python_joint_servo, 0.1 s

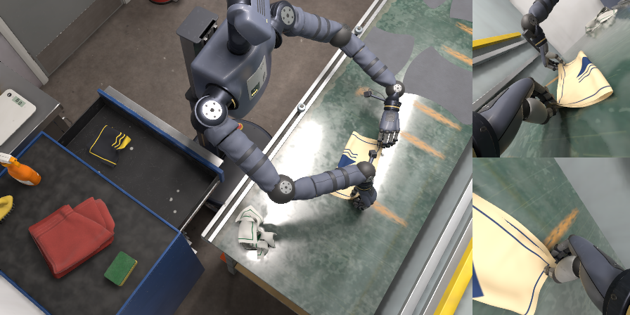R joints 72 15 -89 64 59 -73 48, 615 -75 28, -35 -12 -93, 93 4 -36, 7, tips 15 36 124, 21 58 126, 4 58 125, -13 58 122, -27 59 109. L joints 44 40 -54 62 130 -53 -98, 607 181 30, 25 -45 -86, -18 85 -50, 0, tips 15 -42 123, 21 -56 125, 4 -56 125, -12 -55 122, -27 -57 109. Torso joints 712. Base. Camera 485 -710 1581, -21 32 -92, 86 52 -2
right.servo_j([1.250, 0.260, -1.546, 1.116, 1.035, -1.268, 0.846])
right.gripper.move(0.007)
right.move_thumb(0.015, 0.036, 0.124)
right.move_index(0.021, 0.058, 0.126)
right.move_middle(0.004, 0.058, 0.125)
right.move_ring(-0.013, 0.058, 0.122)
right.move_little(-0.027, 0.059, 0.109)
left.servo_j([0.760, 0.692, -0.942, 1.087, 2.272, -0.927, -1.710])
left.gripper.move(0.000)
left.move_thumb(0.015, -0.042, 0.123)
left.move_index(0.021, -0.056, 0.125)
left.move_middle(0.004, -0.056, 0.125)
left.move_ring(-0.012, -0.055, 0.122)
left.move_little(-0.027, -0.057, 0.109)
torso.move(0.712)
base.move(0.000, 0.000, 0.000)

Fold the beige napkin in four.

right.gripper.move(0.008)
right.move_thumb(0.015, 0.035, 0.125)
right.move_index(0.021, 0.059, 0.125)
right.move_middle(0.004, 0.059, 0.126)
right.move_little(-0.027, 0.060, 0.109)
left.gripper.move(0.009)
left.move_thumb(0.015, -0.033, 0.125)
left.move_index(0.021, -0.058, 0.125)
left.move_middle(0.004, -0.059, 0.126)
left.move_ring(-0.012, -0.059, 0.122)
left.move_little(-0.027, -0.061, 0.109)
